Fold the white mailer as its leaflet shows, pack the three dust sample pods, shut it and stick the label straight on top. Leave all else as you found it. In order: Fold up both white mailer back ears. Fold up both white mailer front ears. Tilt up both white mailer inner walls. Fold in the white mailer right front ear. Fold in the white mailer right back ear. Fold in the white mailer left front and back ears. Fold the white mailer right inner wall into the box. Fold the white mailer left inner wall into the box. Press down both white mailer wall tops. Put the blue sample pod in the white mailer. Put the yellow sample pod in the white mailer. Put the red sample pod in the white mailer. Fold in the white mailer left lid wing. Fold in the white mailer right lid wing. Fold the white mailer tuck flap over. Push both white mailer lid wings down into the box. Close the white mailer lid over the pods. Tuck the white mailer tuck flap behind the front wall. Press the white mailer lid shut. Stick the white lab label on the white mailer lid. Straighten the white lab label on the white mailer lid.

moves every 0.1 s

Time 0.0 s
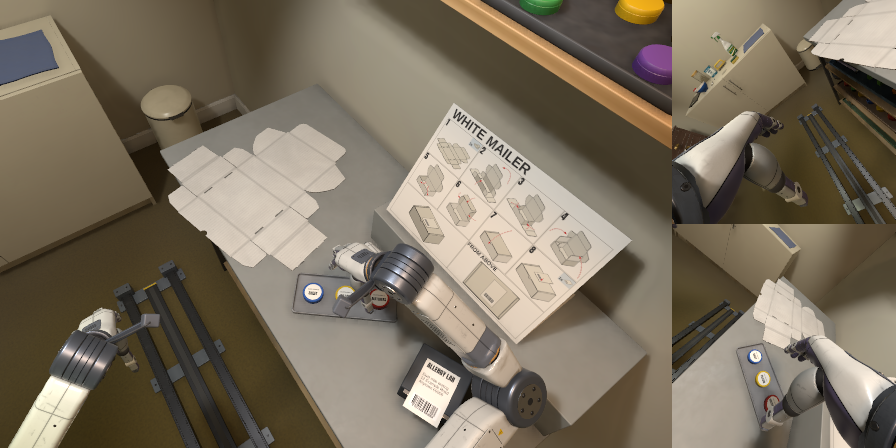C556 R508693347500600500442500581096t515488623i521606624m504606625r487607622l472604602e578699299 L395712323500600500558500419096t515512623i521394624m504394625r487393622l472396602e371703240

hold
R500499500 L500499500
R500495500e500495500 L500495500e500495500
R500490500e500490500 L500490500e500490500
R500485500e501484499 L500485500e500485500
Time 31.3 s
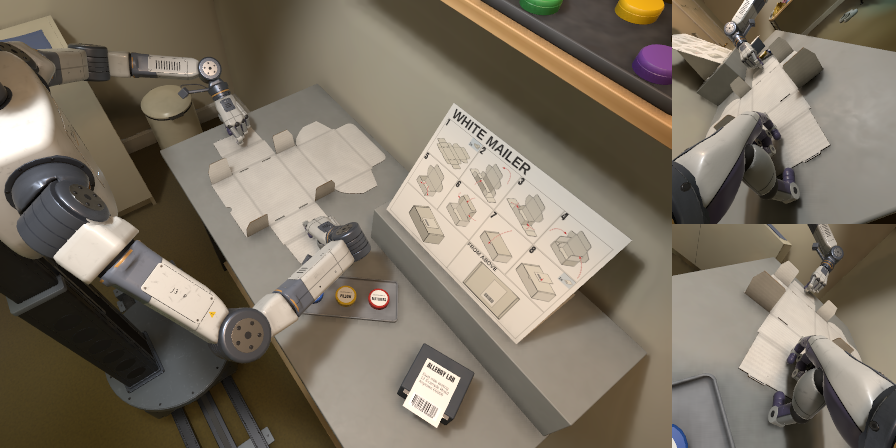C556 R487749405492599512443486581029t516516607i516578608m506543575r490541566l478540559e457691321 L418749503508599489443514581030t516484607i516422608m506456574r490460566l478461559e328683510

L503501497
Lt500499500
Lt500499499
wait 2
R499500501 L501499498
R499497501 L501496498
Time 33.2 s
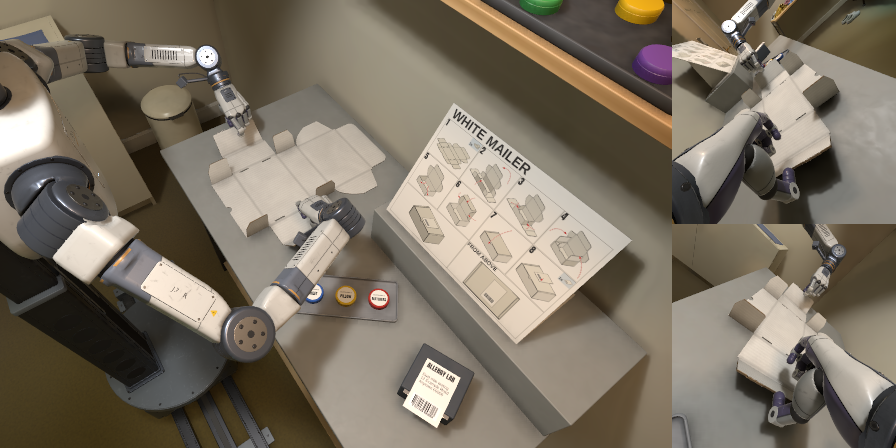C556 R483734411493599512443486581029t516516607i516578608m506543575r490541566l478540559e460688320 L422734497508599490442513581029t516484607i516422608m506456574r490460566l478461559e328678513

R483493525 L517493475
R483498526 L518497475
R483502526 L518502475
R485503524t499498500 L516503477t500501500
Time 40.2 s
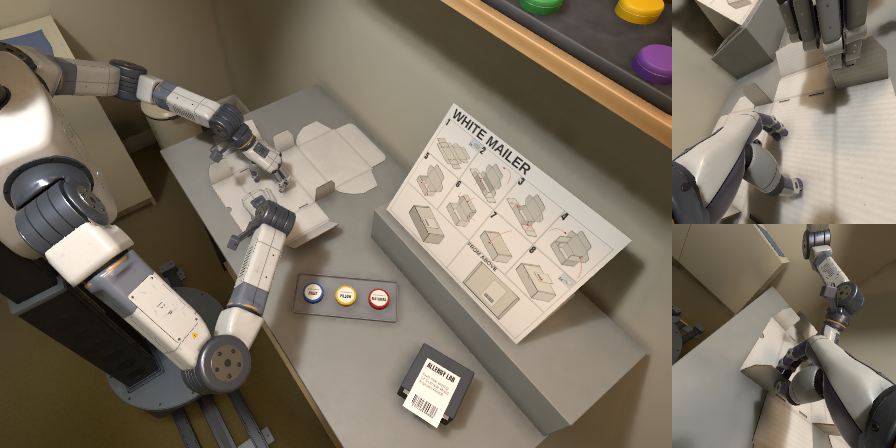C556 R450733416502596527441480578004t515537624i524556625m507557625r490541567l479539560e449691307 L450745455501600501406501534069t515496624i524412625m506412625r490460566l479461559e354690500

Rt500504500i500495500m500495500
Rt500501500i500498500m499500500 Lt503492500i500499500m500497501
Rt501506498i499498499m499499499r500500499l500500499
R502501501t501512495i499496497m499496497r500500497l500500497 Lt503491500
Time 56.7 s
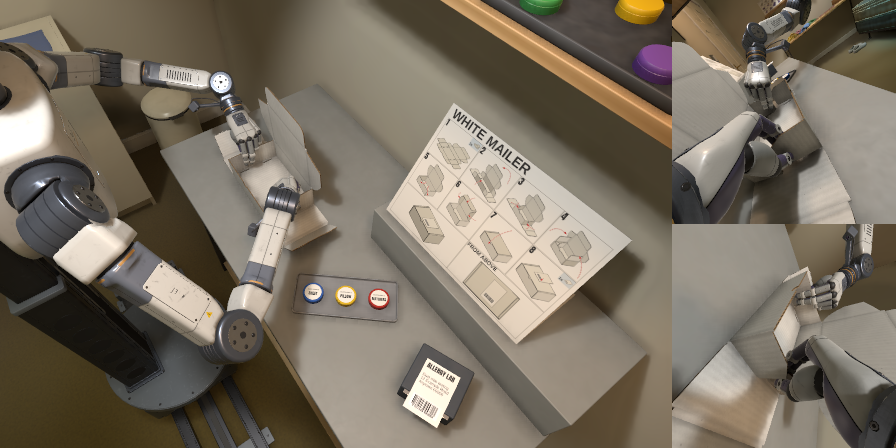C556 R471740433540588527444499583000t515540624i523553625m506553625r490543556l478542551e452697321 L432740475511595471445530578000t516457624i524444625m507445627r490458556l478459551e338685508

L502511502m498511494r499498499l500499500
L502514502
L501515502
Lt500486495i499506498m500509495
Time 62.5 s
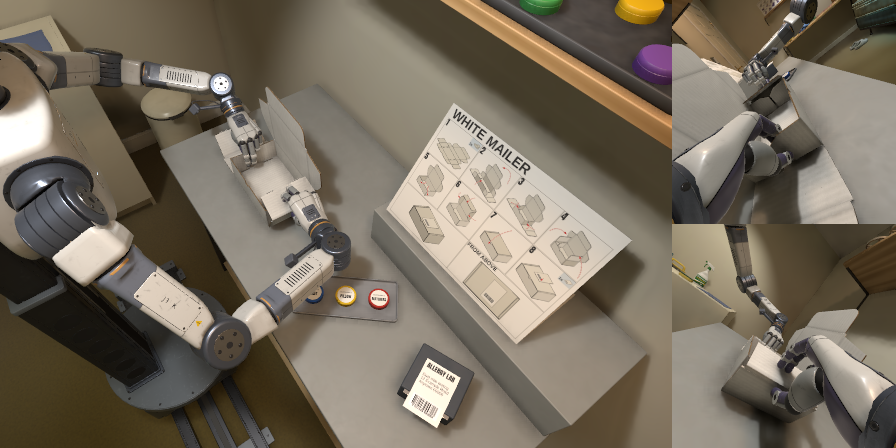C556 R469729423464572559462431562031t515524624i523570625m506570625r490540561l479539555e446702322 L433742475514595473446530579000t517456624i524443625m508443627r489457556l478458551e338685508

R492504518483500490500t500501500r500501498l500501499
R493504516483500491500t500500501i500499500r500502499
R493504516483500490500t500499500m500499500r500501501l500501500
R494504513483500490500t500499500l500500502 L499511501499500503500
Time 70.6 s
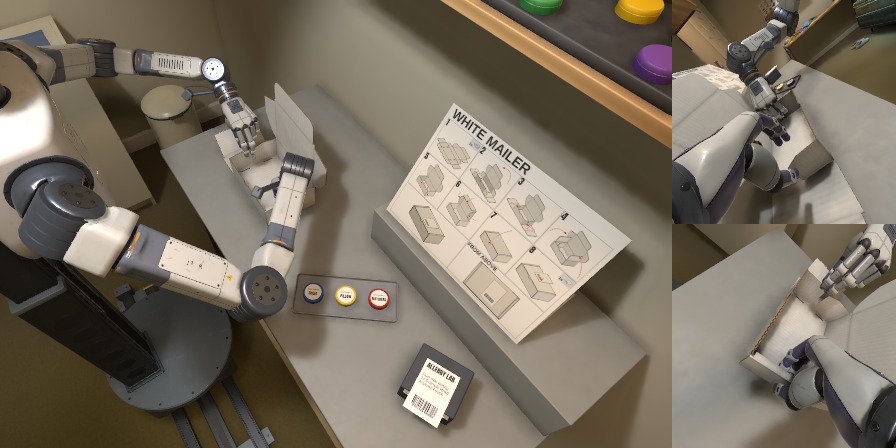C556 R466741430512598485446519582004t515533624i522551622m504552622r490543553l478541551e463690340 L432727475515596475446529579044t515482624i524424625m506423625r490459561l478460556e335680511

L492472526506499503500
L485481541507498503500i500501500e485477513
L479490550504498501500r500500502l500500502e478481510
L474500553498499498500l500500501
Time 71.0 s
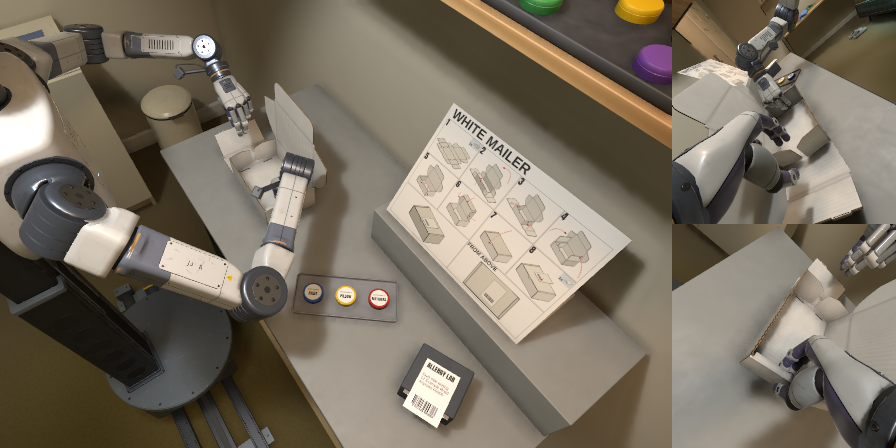C556 R466741430512598485446519582004t515533624i522551622m504552622r490543553l478541551e463690340 L426720490513597482444523579044t515483624i524424626m507424625r490459565l479461559e329672515

L470506554492500495500r500501501
L468511553489500493500r500501501
L468512553488500492500
L474520544490500493500
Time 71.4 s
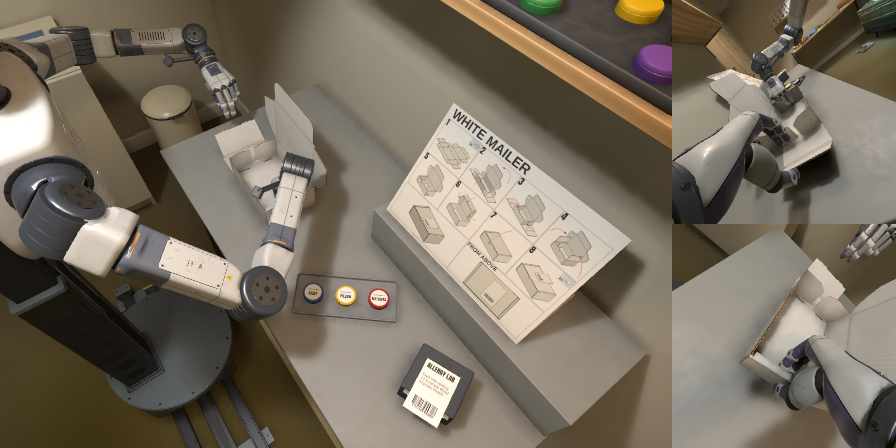C556 R466741430512598485446519582004t515533624i522551622m504551622r490543553l478541551e463690340 L413723509523592469447538575044t515483624i524424626m507424625r490460566l479461559e320673514

L483533530492500495500e505513494
L494543512495500497500e513517493
L503544498497500499500
L510535487498500499500
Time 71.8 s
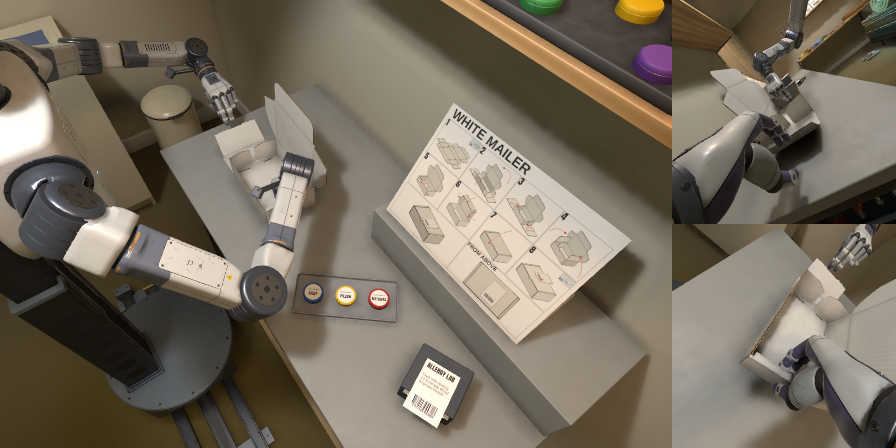C556 R466741430512598485446519582004t515533624i522551622m504551622r490543553l478541551e463690340 L411737513527589463449546572044t515483624i524424626m507424625r490460566l479461559e323679512

L516524479498500499500
L518513475496500497500
L519508472492500495500i500499500
L519511469489501494500m499494502
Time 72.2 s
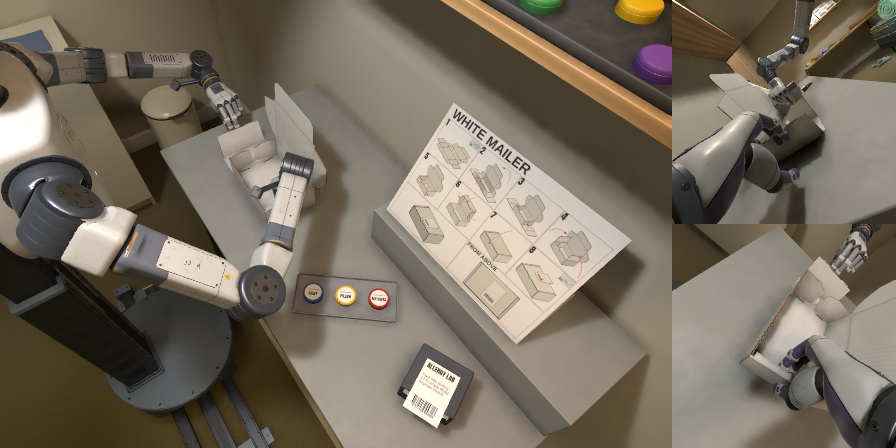C556 R466741430513598485447520582004t515532624i522551622m504551622r490543553l478541551e463690340 L416739505533583456452556568044t515483624i524424626m507422625r490460566l479461559e326684509

L519514470487501493500
L519503476486500491500
L515500480486500491500m499499501
L512500484489500493500
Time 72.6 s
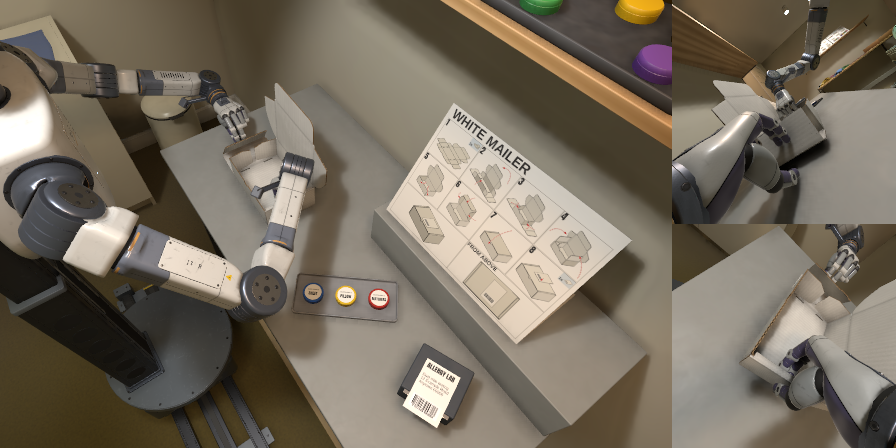C556 R466741431512598485447520582004t515532624i522551622m504551622r490543553l478541551e463690340 L423741495542570441460572557042t515483624i523427625m506423626r490460566l479461559e332693503

L508501490
Li500497500m501500500
Li500497500
hold
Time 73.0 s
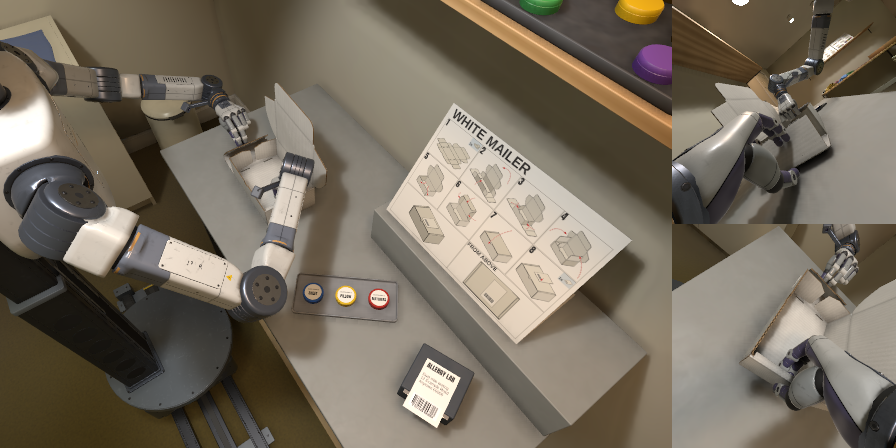C556 R466741430512598485446519582004t515532624i522551622m504551622r490543553l478541551e463690340 L424740493543567439461574555044t515483624i523424625m506424626r490460566l479461559e334695501

hold
L504501496499500500500
L507500492498500499500
L509495490
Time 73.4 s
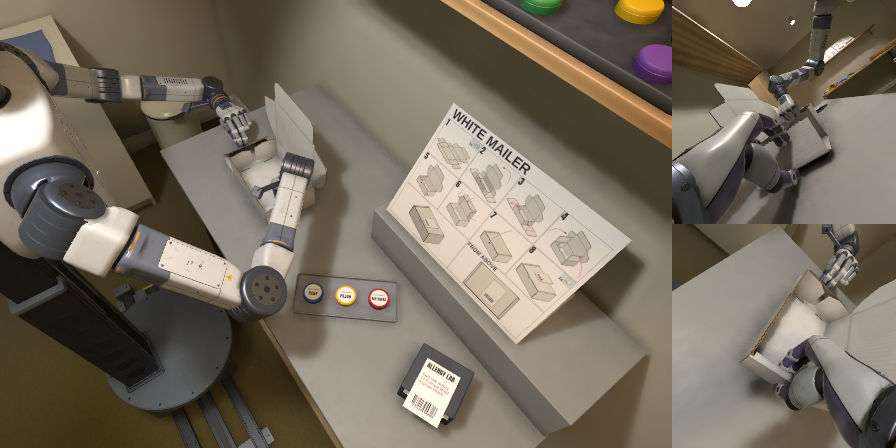C556 R466741430512598485446519582004t515532624i522551622m504551622r490543553l478541551e463690340 L425740491544566438462576553044t515483624i524423625m507424625r490460566l479461559e334695500

L507488492498500499500
L506482494496500497500i500501500
L505480495493500495500t500494500m500502500e498506495
L507480493493501495500t501489499i500503500m500504499r500500498l500500498e499507494
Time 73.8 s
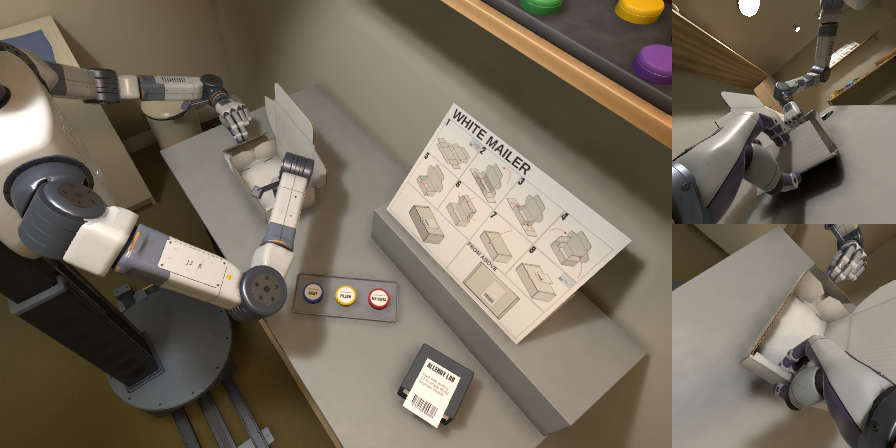C556 R466741431512598485447520582004t515532624i522551622m504551622r490543553l478541551e463690340 L426733489546561435465580549048t515487624i524423625m507425625r490460566l479461559e333696500

L509482489r500500497e498505496
L511487485501500501500l501500497e496500500
L513493482506500504500r500500497
L514498481511500508500t500495500i500503500m500502500l501499498
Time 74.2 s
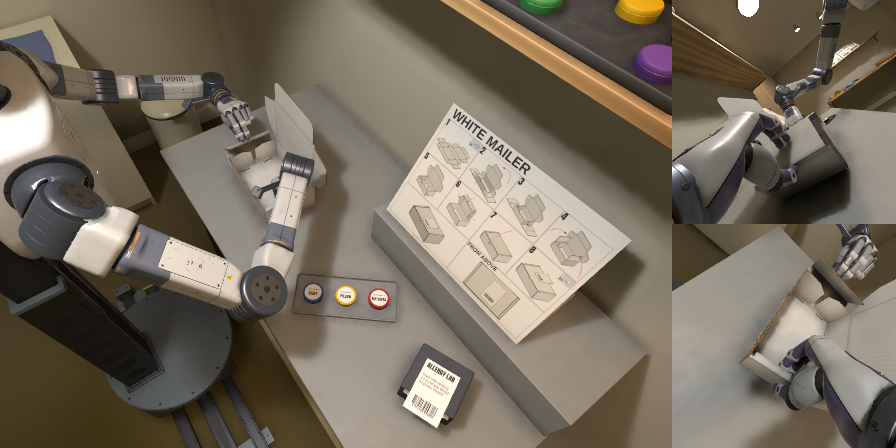C556 R466741430512598485446519582004t515532624i522551622m504551622r490543553l478541551e463690340 L430728484545563437464577552037t516478624i524425625m507428624r490460562l479461556e331696500

L514501481514500510500r500499497l500499498
L513503483516500511500t500497500
L511504485516500511500i500502500m500503500l500500498
L511504487516500511500t499500500i500501500l500500499
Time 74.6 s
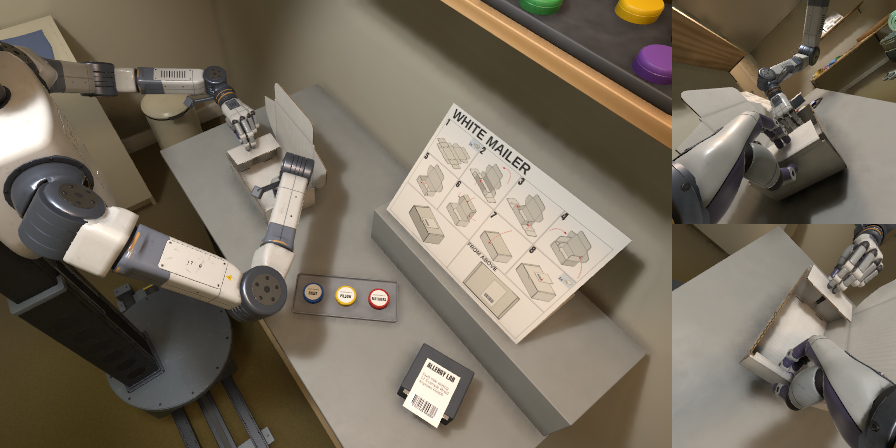C556 R466741430512598485446519582004t515532624i522551622m504551622r490543553l478541551e463690340 L434730478534581452454559566033t515476624i524428625m507429625r490459560l479460554e332692503

L510504488516500511500m500502500r500500501l500500501
L509503490515499511500t500501500i500499500r500500502e510482513
L508503491514499510500l500501502
L507503492512500508500r500500502l501501502
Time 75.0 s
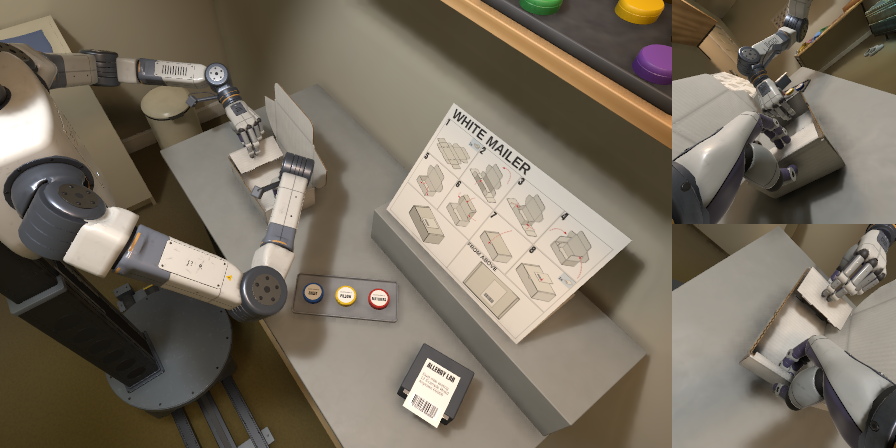C556 R466741430512598485446519582004t515532624i522551622m504551622r490543553l478541551e463690340 L436731474522592469446538575034t515478624i524428625m507430625r490459562l478460556e335686508

L507504492510500506500t500501500r500500502
L507503493508500505500l500500502
L506503494506500505500m500499500
L505503496r500500501l500500501
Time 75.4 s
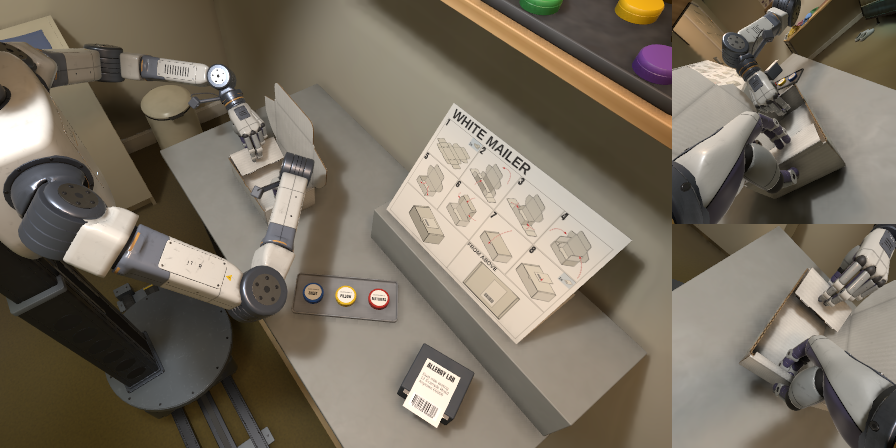C556 R466741431512598485446520582004t515532624i522551622m504551622r490543553l478541551e463690340 L438731472516596479444526579038t515482624i524428625m507430625r490459564l478461558e339683509

Lt500497500
L502503499500500500500
hold
hold
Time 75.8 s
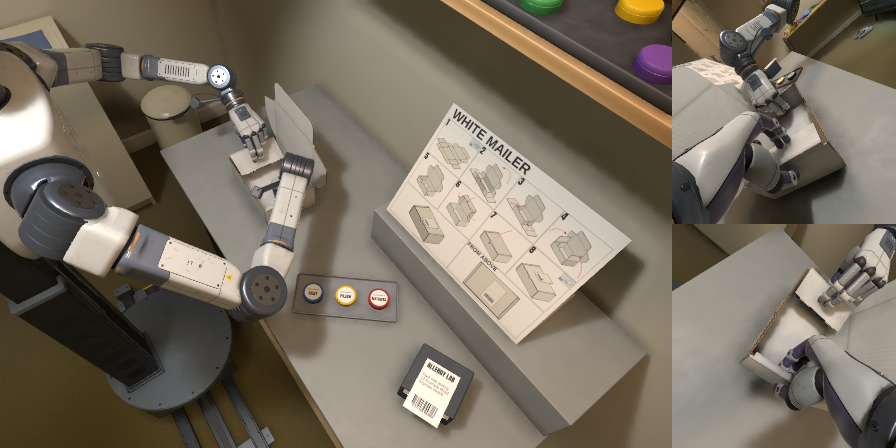C556 R466741430512598485447519582004t515532624i522551622m504551622r490543553l478541551e463690340 L438732472515597480444525579040t515484624i524428625m507429625r490459564l479461558e340682509

Lm500500501r500500501
L502503499t501485498i500504499m499503500
Lt501484498r500500499l500500499
L502504499m500504499r500500498
L502504500t501484498i500502500m500504499r500500497l500499498
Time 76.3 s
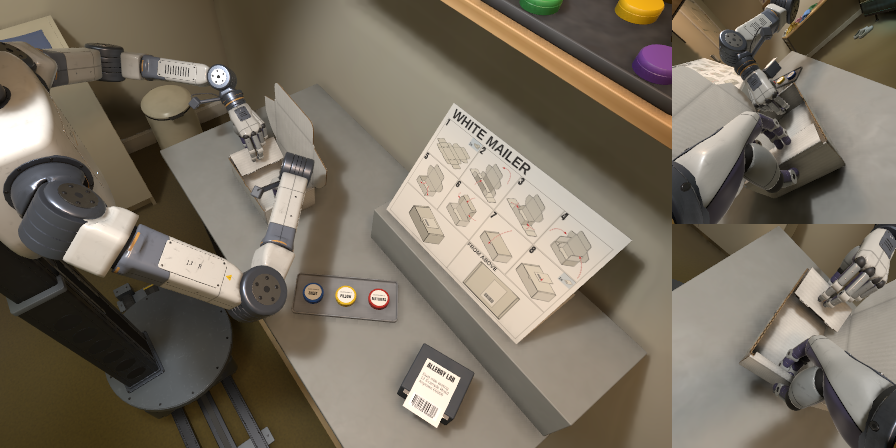C556 R466741431512598485447520582004t515532624i522551622m504551622r490543553l478541551e463690340 L438732472515597480444525579036t515481624i524431624m506430625r490459564l479461557e340682509

L501504500t501484497m500505499
L501504501t501484497i499502500
L500504501t500484497m500505499r499500499l501500499
L500504502t501484497i499502499m500505498
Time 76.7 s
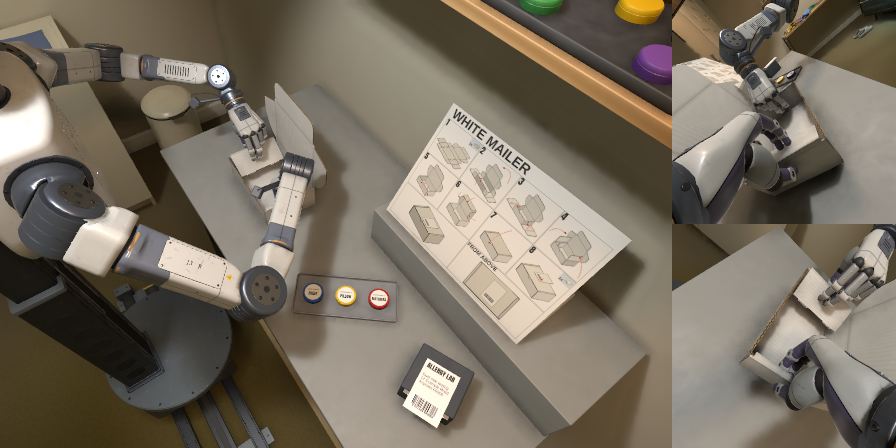C556 R466741431512598485447520582004t515532624i522551622m504551622r490543553l478541551e463690340 L437732473515597480444525579030t515477624i523433625m506432625r490459562l479460556e339682509

L500504502i500503499m500505498r500499499
L500504502t501484496i500505499m500508497r500499499l500500499
L500504503t501484496i500505499m500508498
L499504504t501484496i500505499m499508498r500500499
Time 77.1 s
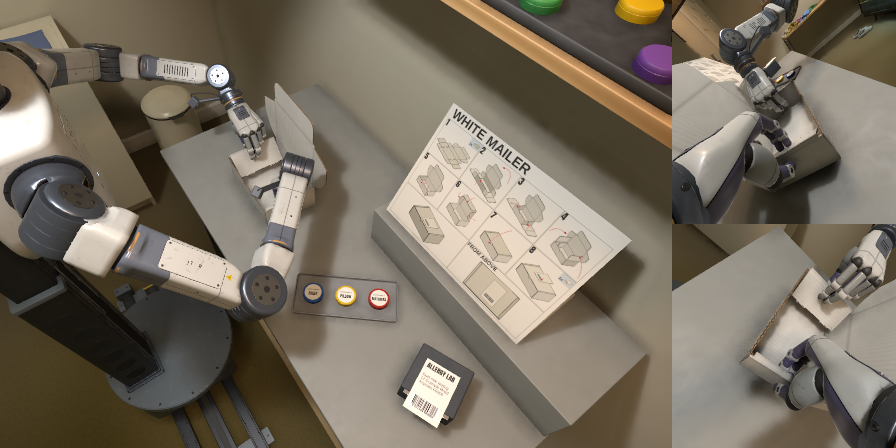C556 R466741430512598485447520582004t515532624i522551622m504551622r490543553l478541551e463690340 L436733474515597480444525579020t515470623i523436624m507435624r490459561l479460555e338683509

L499503504t501484496i500506499m499508498r500500499l500500499
Lt501485496i499507499m499508498
Lt501485495i499508498m500509497r500499499
Lt502485495i499508498m500510497
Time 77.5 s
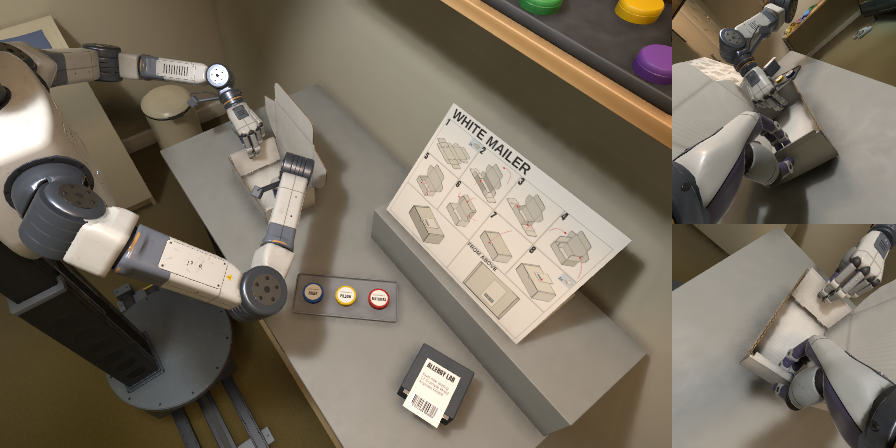C556 R466741430512598485446519582004t515532624i522551622m504551622r490543553l478541551e463690340 L436733475515597480444525579011t515465622i523439624m506439624r490459560l478460554e338683509

Lt502483494i499509497m500511496r500499499l500499499
Lt502481494i499509497
L501506500500500501500t502479492i499510497m499512495r500500499
L501511500t502478492i499511497m499512495
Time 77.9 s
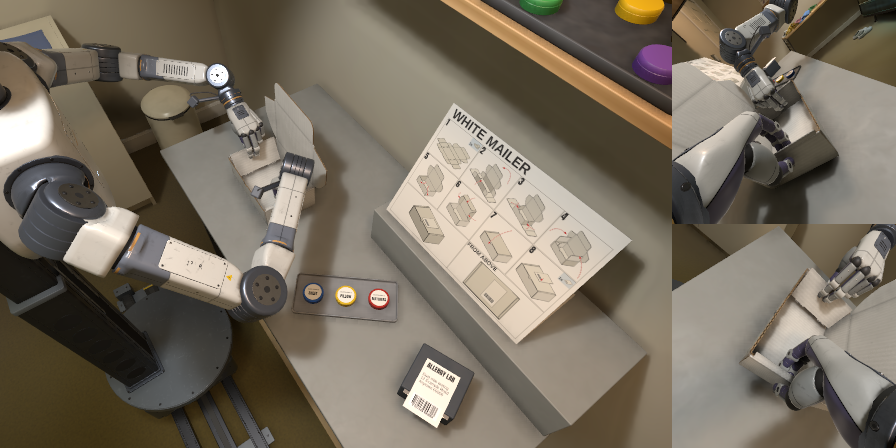C556 R466741430512598485446520582004t515532624i522551622m504551622r490543553l478541551e463690340 L436733475515597480444525579010t515465623i523440624m506440624r490458559l478459553e338683509

L501516500501500501500t502477491i498511496m499513494r500500499l501500499
L501521500502500502500
L502525499504500504500t503475489i498511496
L503528498506500506500
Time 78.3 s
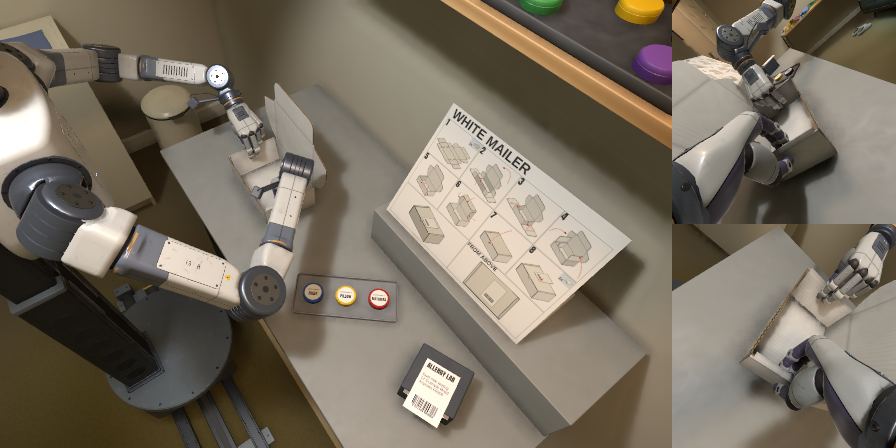C556 R466741430513598485447520582004t515533624i522551623m504552622r490543553l478541551e463690340 L436734476514597482444523579008t515463622i522441624m506440624r490458558l479459552e338683509

L503529496509501508500t504474489i499512496m499514494r499499499
L504525495512501510500e519495500
L504523493514500512500t504474488i499511496m500513495r500500499l500499499e523492500
L505525493515500512500t504473487
